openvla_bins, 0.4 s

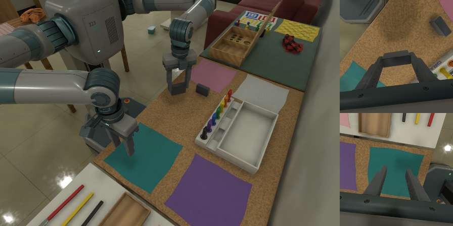R -151 113 620, 0 65 76, -84 -41 35, 50. L 38 -120 857, 0 65 76, 95 -24 21, 69. Base. Camera 711, 0 -66 -76

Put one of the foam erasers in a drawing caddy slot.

128 128 128 128 128 128 99 117 155 92 128 90 86 131 128 128 128
